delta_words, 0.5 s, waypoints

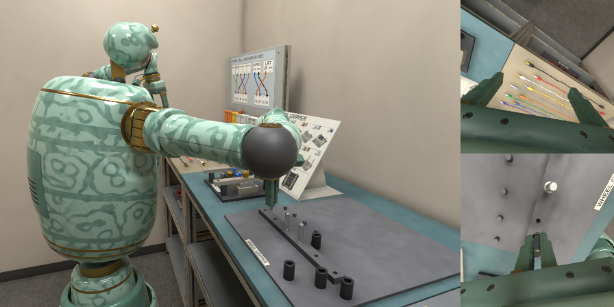R 116 316 752, 0 100 0, -64 0 -77, 11. L -305 114 1268, 16 98 13, -65 0 76, 110. Base. Camera 388, 0 24 97, 100 0 0

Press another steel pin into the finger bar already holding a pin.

R left 110 up 40 away 140 tipaway 0 close 11 L away 1 B500500500
